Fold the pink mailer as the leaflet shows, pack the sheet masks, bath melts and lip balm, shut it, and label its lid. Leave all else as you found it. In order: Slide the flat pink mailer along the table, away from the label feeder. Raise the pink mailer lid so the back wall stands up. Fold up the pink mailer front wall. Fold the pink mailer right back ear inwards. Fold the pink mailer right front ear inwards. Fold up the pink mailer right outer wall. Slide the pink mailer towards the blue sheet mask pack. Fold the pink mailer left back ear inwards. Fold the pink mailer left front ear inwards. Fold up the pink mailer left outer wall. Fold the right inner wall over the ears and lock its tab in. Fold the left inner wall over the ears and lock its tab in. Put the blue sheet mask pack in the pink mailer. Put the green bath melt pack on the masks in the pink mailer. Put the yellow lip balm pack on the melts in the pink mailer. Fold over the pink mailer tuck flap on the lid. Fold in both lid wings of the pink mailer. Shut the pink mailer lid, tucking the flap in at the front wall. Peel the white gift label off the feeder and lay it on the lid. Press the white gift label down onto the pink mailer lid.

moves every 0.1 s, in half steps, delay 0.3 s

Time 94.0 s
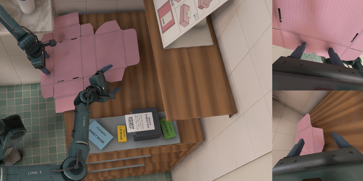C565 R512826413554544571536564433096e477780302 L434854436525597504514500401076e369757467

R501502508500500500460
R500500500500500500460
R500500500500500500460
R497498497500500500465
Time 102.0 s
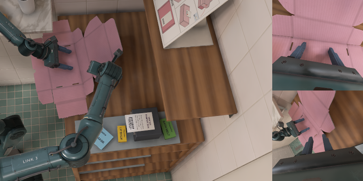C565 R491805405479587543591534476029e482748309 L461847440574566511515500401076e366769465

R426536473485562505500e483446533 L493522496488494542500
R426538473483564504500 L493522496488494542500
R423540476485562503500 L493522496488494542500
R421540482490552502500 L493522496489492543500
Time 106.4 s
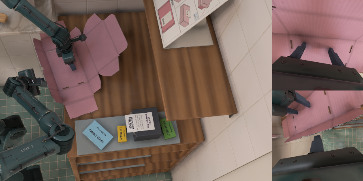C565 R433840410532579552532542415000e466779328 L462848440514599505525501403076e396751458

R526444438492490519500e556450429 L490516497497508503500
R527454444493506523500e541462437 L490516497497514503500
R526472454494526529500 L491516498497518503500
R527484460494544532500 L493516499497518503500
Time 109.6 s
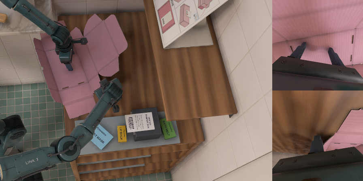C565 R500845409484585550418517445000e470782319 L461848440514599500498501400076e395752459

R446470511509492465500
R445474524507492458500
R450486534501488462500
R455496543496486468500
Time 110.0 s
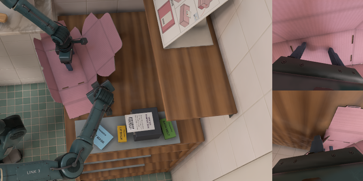C565 R492841405489582556422528444000e474784305 L461848440514599500498501400076e395752459

R467506554499492486500
R480516557503500508500e481504552
R500522550503508534500e478506550
R515522541501512548500
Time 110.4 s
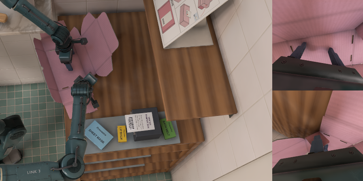C565 R481837411508582557438549439000e475783306 L461848440514599500498501400076e395752459

R515516526499508538500
R507508511500502516500
R498496493502492483500
R494488476501484459500
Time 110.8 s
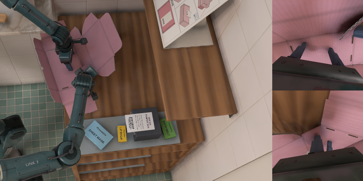C565 R480840422495581559427537442000e470784317 L461848440514599500498501400076e395752459

R504482459495476454500
R520482446489472461500
R526480446484468473500
R516478453480464483500e524458481
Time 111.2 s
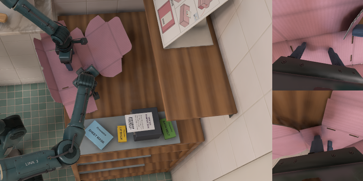C565 R479840421495581559430539440000e471784315 L461848440514599500498501400076e395752459

R489466464475458484500
R464458472467454477500
R448456474465452473500
R443460475467452474500
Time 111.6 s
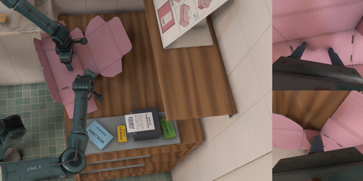C565 R483835409504586551460548422000e477777307 L461848440514599500498501400076e395752459

R434476470470458477500e501454530
R421490466474464481500
R411506463479470482500
R406516462483474483500
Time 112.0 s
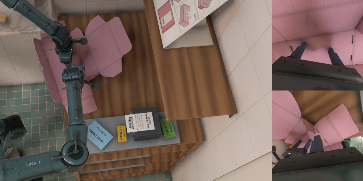C565 R473825403507595531498532405000e479766311 L461848440514599500498501400076e395752459

R402522461482474484500e485494539
R406528462485476484500
R430550471494484482500
R463574482504492480500
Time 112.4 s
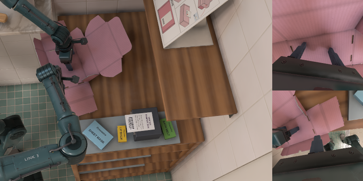C565 R455825394515597519524515404000e478762317 L461848440514599500498501400076e395752459

R501582496504496477500
R528570508501500480500e482526518
R544536514e496504505
R551500515502500501500
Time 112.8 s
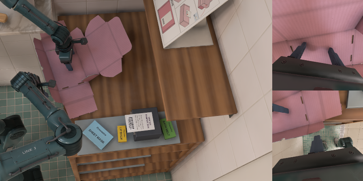C565 R440833388525596516537506407000e474765324 L461848440514599500498501400076e395752459

R555480516506498518500
R554476520511494533500
R549476532519492540500
R539476547529492540500
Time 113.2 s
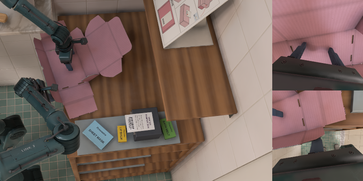C565 R447844390534592518538504407000e473767325 L461848440514599500498501400076e395752459

R526484556534492540500e512518449
R512494560534492537500e501528472
R495504561521494528500e489530507
R477512557506498518500e480524538
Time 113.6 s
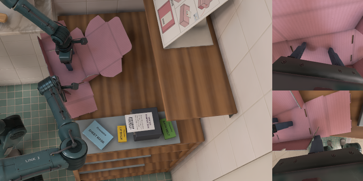C565 R456839394512595528539522410000e479767311 L461848440514599500498501400076e395752459

R461516543500498513500e480518541
R454518523498498509500
R469514508
R494504500
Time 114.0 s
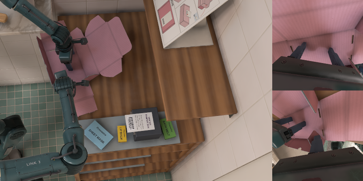C565 R456838408487588545534547418000e477772312 L461848440514599500498501400076e395752459

R529490485502502494500
R550480464500504487500
R538484438488504477500
R513492427478506468500
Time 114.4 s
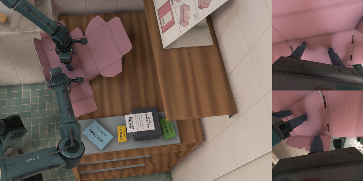C565 R449840410484588544533547418000e475774315 L461848440514599500498501400076e395752459

R500498450483506477500e508468499
R502502483492502491500
hold
hold
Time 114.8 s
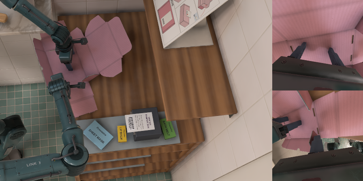C565 R456837401496591540537539416000e480768309 L461848440514599500498501400076e395752459

hold
hold
R536510486488504490500
R573518470479506479500
